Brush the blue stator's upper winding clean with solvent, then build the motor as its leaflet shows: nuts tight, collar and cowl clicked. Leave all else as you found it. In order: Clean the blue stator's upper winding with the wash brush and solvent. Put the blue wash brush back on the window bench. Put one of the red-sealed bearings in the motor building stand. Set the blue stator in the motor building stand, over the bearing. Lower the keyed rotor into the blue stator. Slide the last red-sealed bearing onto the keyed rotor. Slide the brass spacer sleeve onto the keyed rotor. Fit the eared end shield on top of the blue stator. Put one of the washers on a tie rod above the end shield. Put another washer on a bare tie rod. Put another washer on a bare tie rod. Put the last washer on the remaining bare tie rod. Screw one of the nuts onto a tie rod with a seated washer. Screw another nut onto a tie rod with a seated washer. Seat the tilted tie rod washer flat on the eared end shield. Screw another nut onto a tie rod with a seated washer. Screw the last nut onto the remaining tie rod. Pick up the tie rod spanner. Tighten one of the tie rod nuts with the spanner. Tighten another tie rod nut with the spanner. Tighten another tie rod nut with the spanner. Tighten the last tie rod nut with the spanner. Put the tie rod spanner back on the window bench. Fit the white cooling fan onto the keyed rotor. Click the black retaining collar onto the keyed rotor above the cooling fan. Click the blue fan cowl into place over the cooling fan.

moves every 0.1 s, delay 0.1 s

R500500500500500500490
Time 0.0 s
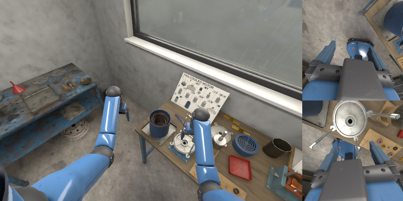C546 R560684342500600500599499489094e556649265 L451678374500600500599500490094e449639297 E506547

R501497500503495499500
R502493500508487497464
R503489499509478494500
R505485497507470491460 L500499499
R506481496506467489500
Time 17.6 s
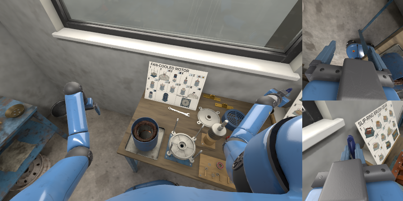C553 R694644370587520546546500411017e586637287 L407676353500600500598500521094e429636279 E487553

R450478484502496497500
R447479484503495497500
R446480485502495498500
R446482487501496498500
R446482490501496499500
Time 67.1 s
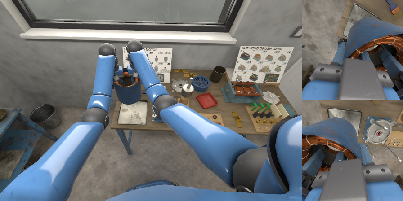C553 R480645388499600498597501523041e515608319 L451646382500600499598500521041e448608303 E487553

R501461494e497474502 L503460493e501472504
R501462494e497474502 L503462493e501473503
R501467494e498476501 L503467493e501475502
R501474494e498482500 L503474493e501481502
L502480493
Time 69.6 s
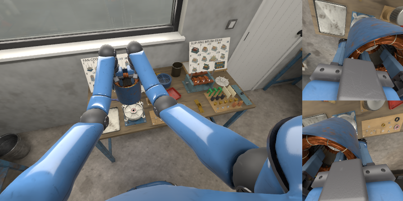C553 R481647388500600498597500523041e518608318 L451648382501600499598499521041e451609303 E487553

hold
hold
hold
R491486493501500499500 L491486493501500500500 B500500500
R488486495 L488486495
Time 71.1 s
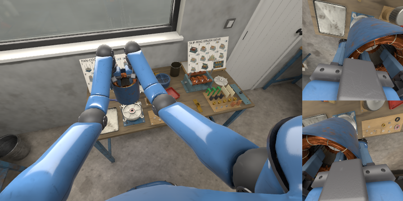C553 R477647389499600498597501523041e514607319 L448647382501600500598499521041e447609303 E487553

R503504493e499516502 L503503493e501514503
R503508494e499518501 L503507493e501517502
R502511494e499519501 L502510493e500517502
R502508493e499518501 L501507493e500516502
R501505493e499516501 L501504493e500515503
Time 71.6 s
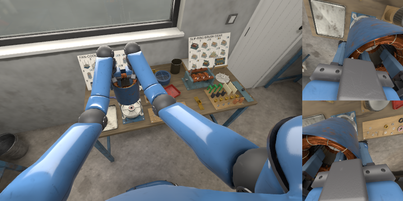C553 R477649389499600498597501523041e514607319 L448649382501600500598499521041e446609303 E487553

R501503493e499516502 L501502493e500514503
R502503493e499516502 L502502492e500515503
R502503493e499516502 L502502493e500515503
R502504493e499517502 L502503493e500515503
R502505494e499517501 L502504494e500515503
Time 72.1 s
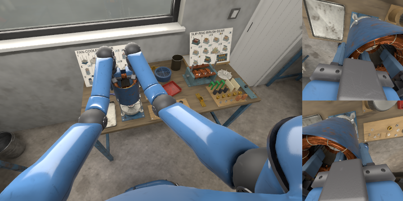C553 R477649389499600498597501523041e514607319 L448649382501600500598499521041e446609303 E487553

R502505494e499517502 L501504494e500515503
R501505494e499517502 L501504494e500516503
R501505493e499517502 L501504493e500516503
R502503493e499516502 L502502493e500515503
R502503494e499516502 L502502493e500515503
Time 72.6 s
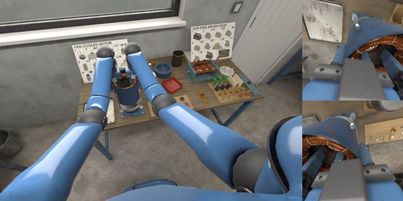C553 R477649389499600498597501523041e514607319 L448649382501600500598499521041e446609303 E487553

R502503494e499516502 L502502494e500515503
R502501494e498515502 L501500494e500514504
R502495494e498511503 L501494494500500501500e500509504
L501487494
hold
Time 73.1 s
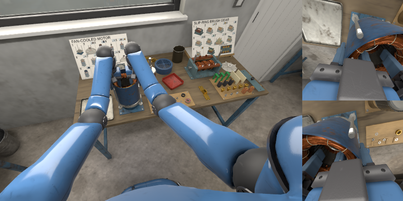C553 R477648389499600497597501523041e514607319 L448648382501600499598499521041e446609303 E487553

hold
hold
R501485494502500499500
hold
R503486496 L503485495
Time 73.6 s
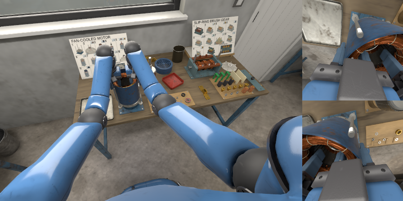C553 R477647389499600498597501523041e514606319 L448647382501600499598499521041e446609304 E487553

R505487496 L505486495
R505488495 L505488495
R504489494 L503488494
R502490494 L502489494
R501490494 L501489494
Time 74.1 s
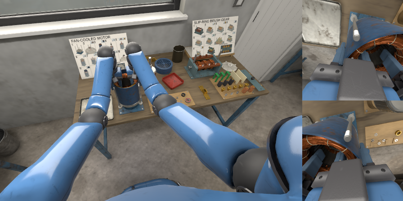C553 R478649389499600498597501523041e514607319 L449649383501600499598499521041e447609303 E487553

R501490494 L501489494
R501490494 L501489494
R501491495 L501490494
R502492495502500499500 L501490494
R502494495 L501492495
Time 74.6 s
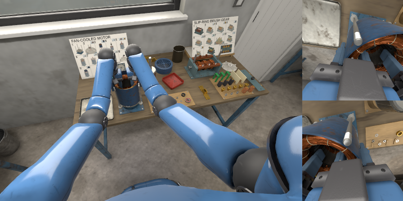C553 R478651389500600498597501523041e515608319 L449651383501600500598499521041e447609304 E487553

R502497495 L501495495
R502499495 L501497495
R501488496 L501487496500500501500
hold
R502488496
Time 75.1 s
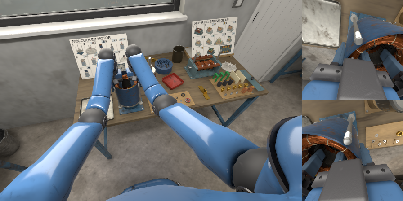C553 R478651390499600498597501523041e514608320 L448651384501600500598499521041e446609304 E487553

hold
hold
hold
R502491495 L501490495500500502500
R502494496 L501493496
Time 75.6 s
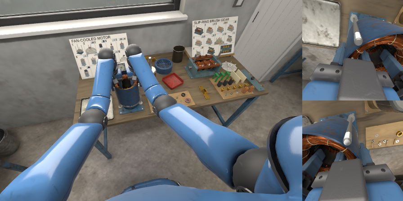C553 R478651390499600498597501523041e515608319 L449651383501600500598499521041e447609304 E487553

R501497497 L501496497
R501508498501500500518 L501508498501500501517
R501509498 L501509498
hold
hold
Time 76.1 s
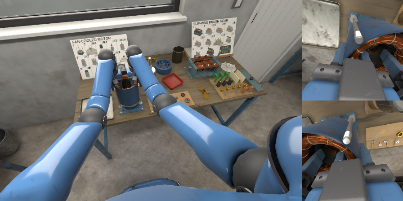C552 R478652393498600500597502523041e514607323 L448652386502600502598498521041e446609307 E487553

hold
hold
hold
hold
hold
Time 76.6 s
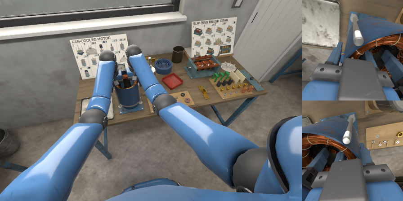C552 R478652392498600500597502523046e514607322 L448654385501600501598499521058e446609306 E487553

hold
hold
hold
hold
hold
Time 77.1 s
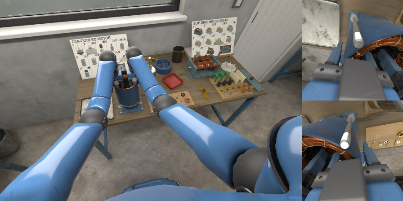C553 R478654391499600499597501523059e514608322 L448654385501600501598499521058e446609306 E487553

hold
hold
hold
L499498499
R499499499
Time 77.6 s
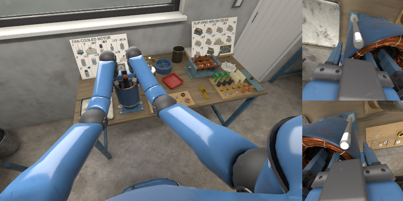C553 R478654391499600499597501523059e514608321 L448654385501600501598499521058e446610306 E487553

hold
R500499500
hold
hold
R500496499e500496500 L500496499e500496500
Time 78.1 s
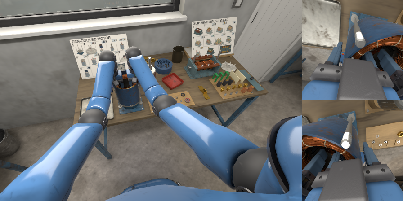C553 R478654391499600499597501523059e514608321 L448654385501600501598499521058e446610306 E487553

R500491499e500490500 L500491499e500490500
R500485500e500485500 L500485500e500485501
R500480500e500481501 L500480499e500481501
R500475499e500478501 L500475499e500478501
R500471499e500476501 L500472500e500476501
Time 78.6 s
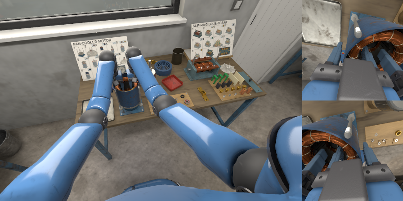C553 R478654391499600499597501523059e514608321 L448654385501600500598499521058e446610306 E487553

R500474499e500477501 L500473500e500476501
R500477500e500478501 L500477500e500477501
R500480500e500479500 L500480500e500479500
R500479500e500479500 L500479500e500479500
R500479500e500479500 L500478499e500479500
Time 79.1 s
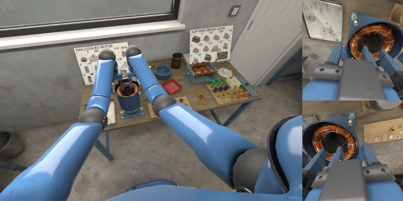C553 R478652391499600499597501523059e514608322 L448652385501600501598499521058e446609306 E487553

R501479499e500479500 L501479499e501479500
R501478499e500478500 L501478499e501478500
R500477500e500478501 L500477500e500477501
R500477500e500478501 L500478500e500478501
R500479499e500479500 L500480500e500479500
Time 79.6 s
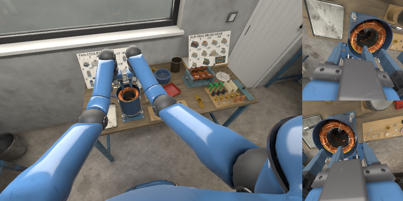C553 R478652391499600499597501523059e514608322 L448652385501600501598499521058e446609306 E487553

R500479499e500479500 L500479500e500479500
R500480500e500479500 L500479499e500479500
R500482500e500479500 L500482499e500480500
R500487500e500483500 L500487499e500483500
R500493499e500491500 L500493499e500491500
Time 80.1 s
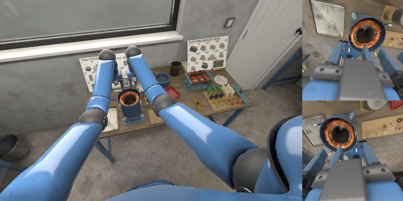C553 R478653391499600499597501523059e514608321 L448653385501600501598499521058e446609306 E487553

L500498500
hold
R500499501
hold
hold
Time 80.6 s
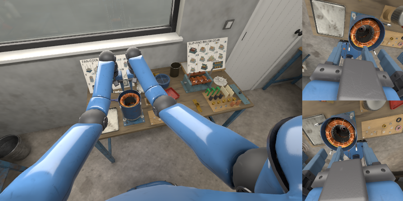C553 R478654391499600499597501523059e514608321 L448654385501600500598499521058e446610306 E487553

R504500504502500501500 L496501495500499501500
R510502512505500501493 L490505488501497501500
R518504523510499502500 L482510479503495501500
R525505534515498504487 L474515471504493501500
R531506539519498505500 L469518464505492501500
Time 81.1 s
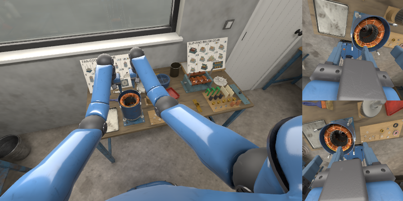C553 R482655397497600507597501524059e517610321 L444657380499600503597500525058e444617300 E487553

R534506542522498506491 L466518461505491502500
R531505538521498505500 L466517458505491502500
R524504530518498504500 L466516457505491502500
R514506521513499503500 L466515457504491502500
R504510513508500502500 L467513456503491502500
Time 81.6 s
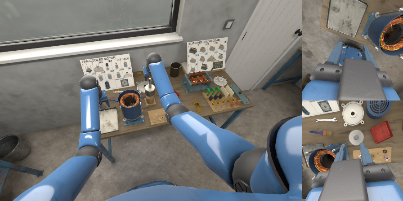C553 R498659417488590541596500528042e529620318 L425666358495599513591499541058e438638277 E487553

R499508507504500501500 L467511455502491502500
L467510454501490502500
L469508453501491502500
L470508452500491502500
R501499500 L471508451499491501500
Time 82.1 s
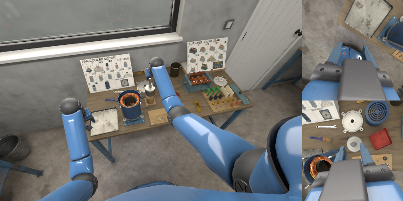C553 R499662421486587548596500528042e530622317 L407672333489598516583500556058e436648255 E487553

L471508451498491500500
L471509451498491500500
L471510451497491500500
L472511451497491499500
L472511451498491499500
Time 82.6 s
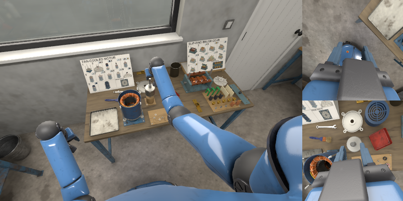C553 R499662421486587548596500528042e530621317 L391677306487598512572501570058e438652238 E487553

L473511452499491500500
L475510455500492500500
L479508464501494501500
L485506475501495501500
L491504486
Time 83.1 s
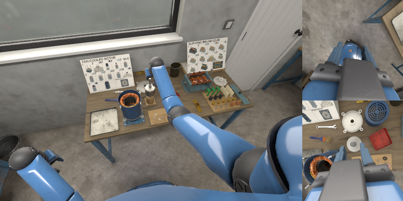C553 R499662421486587548596500528042e530622318 L377682282487599510561500580058e444653229 E487553

L496502495
hold
hold
R500501500
R499507503
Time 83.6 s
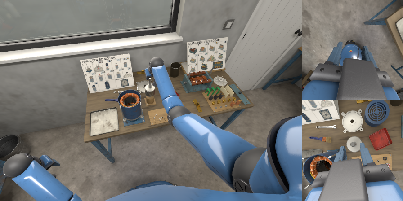C553 R499662421486587548596500528042e530622317 L375684278486599510559500581058e444653228 E487553

R498513507
R498516508
R498516508501500500500
R498515506
R499512504
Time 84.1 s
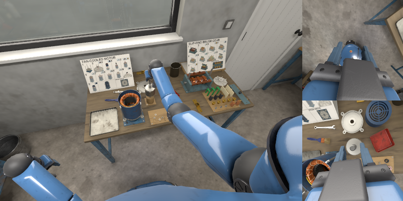C553 R499669425486587548596500528042e530618320 L375684278486599510559500581058e444653228 E487553

R500508502
R500505500
hold
R500500500
R500500500500500500460
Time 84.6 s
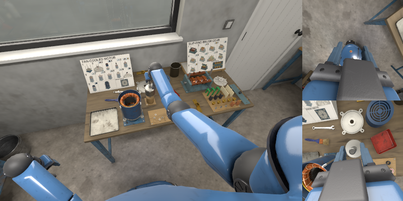C553 R498673426486586548596500528042e529617321 L375684278486599510559500581058e444653228 E487553

R500500500500500500460
R500500500500500500460
hold
hold
R500499500500500500471
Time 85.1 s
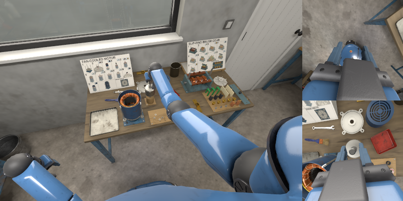C553 R498673426486586548596500528030e529616321 L375684278486599510559500581058e444653228 E487553

hold
hold
hold
hold
hold
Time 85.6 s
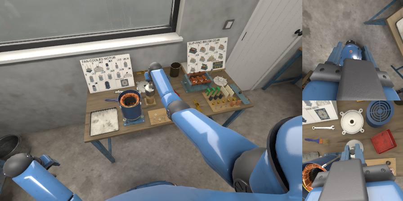C553 R498673426486586548596500528017e529616321 L375684278486599510559500581058e444653228 E487553

hold
R501491500
R501482500
R500470500
R499457500
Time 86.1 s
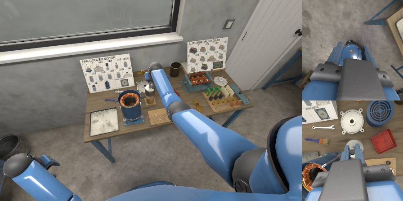C553 R499673425486587547596500528017e529617319 L375684277486599509559501581058e444653227 E487553

R499450498
R500444494
R500447495
R499453497503500501500
R495457492503499501500
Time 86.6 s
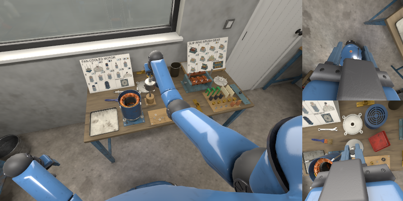C553 R498654425486587547596500528017e529615321 L375683278486599510559501581058e444653227 E487553

R489456486505497502500
R482456476505495502500
R478457467505493502500
R481454465504493501500
R487450469503493501500
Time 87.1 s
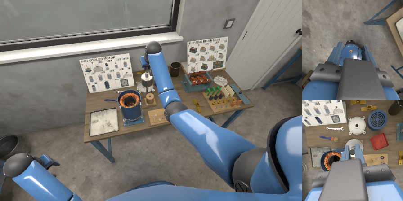C553 R492637416482586548594500535017e526618317 L375684277486599509559501581058e444653226 E487553

R490448473503494501500
R488449475503494501500
R481456475503494501500
R472463473503494502500
R464472470503495502500
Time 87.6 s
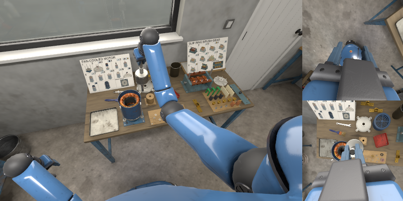C553 R484616403477586545589500545017e521615318 L375684277486599509559501581058e444653227 E487553

R460479469503495502500
R464487472502496501500
R472493477501497500500
R485500485500498499500
R494506491499499500500
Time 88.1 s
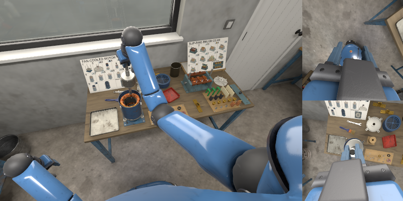C553 R466611391473586544585500552017e512615314 L375684278486599510559500581058e445653227 E487553

R500513495
R502519496501500500500
R502522495
R501522494
R500521494
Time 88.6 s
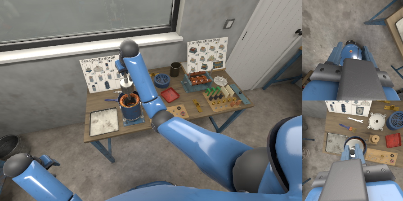C553 R463625389474587543585500553017e513621309 L375684277486599509559501581058e444653227 E487553

R501520495
R502514495
R503508495
R502499495
hold
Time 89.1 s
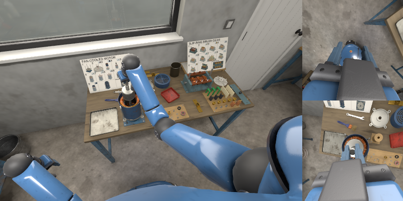C553 R463639389473587542585500553017e516627304 L375684277486599509559501581058e445653227 E487553

R501488496
hold
hold
hold
R501489495
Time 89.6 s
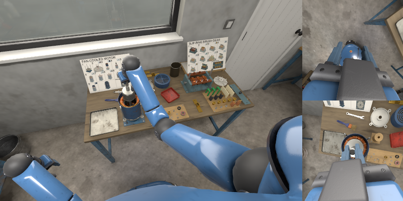C553 R463640389474587542585500553017e516627304 L375684278486599509559501581058e445653227 E487553

R502487494502500501500
R502487494
hold
R501489495
hold
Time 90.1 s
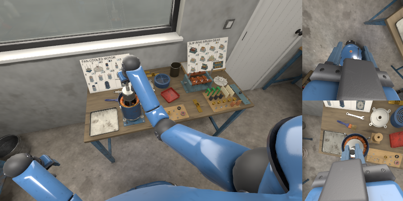C553 R463639389474587542585500553017e516627304 L375684277486599509559501581058e445653227 E487553

hold
R501497496
R500504496501500500500
R501508495500500500500
R501506495
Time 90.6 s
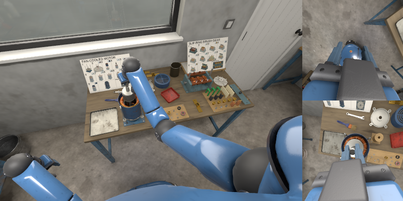C553 R463642389474587543585500553017e516628303 L375684277486599509559501581058e445653227 E487553

R501505496
R502505496501500500500
R502503495
R502500495
R501497496
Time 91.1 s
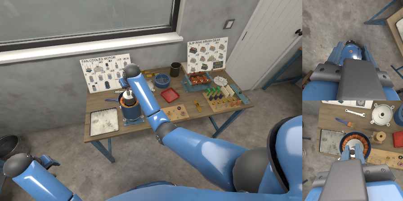C553 R463651388474587542585500553017e518630301 L375684277486599509559501581058e445653227 E487553

R501495496
hold
hold
hold
R501490496
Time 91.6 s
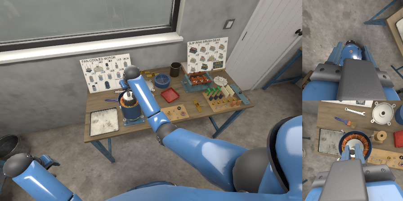C553 R463653388474587541585500553017e518631300 L375684277486599509559501581058e445653227 E487553

R502492496
R502494496
R502495496501500500500
R501495496
R501496496
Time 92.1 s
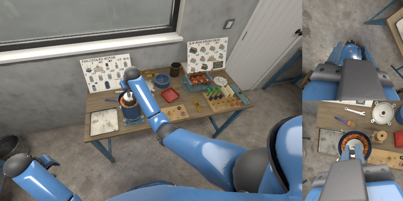C553 R463655388474587542585500553017e518631300 L375684277486599509559501581058e445653227 E487553

R501496496
R502496496
R501495497
R501495497
R501495496
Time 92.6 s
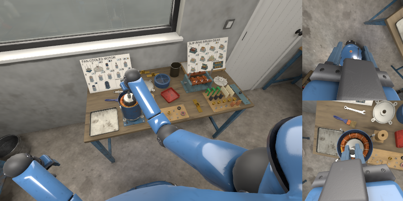C553 R463658388474587541585500553017e519632299 L375684277486599509559501581058e445653227 E487553

R501495496
R501495496
R501495496
R501495496
R501495497
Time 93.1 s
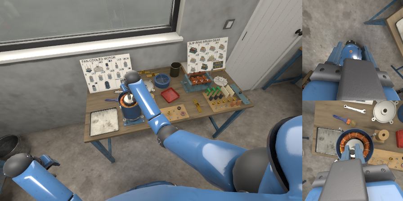C553 R463661388474587541585500553017e519632299 L375684277486599509559501581058e445653227 E487553

R502495497
R502495497
R501495496
R501495496
R501495496
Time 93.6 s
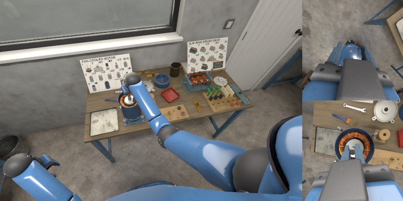C553 R463664388474587541585500553017e520633298 L375684277486599509559501581058e445653227 E487553

R501496497
R501496497
R501495496
R502495496
R501495496
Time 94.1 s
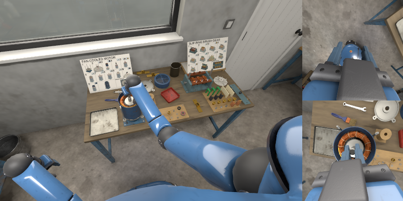C553 R463668388474587541585500553017e520633297 L375684277486599509559501581058e445653227 E487553

R501496497
R501495497
R502495497
R501495497
R501495496
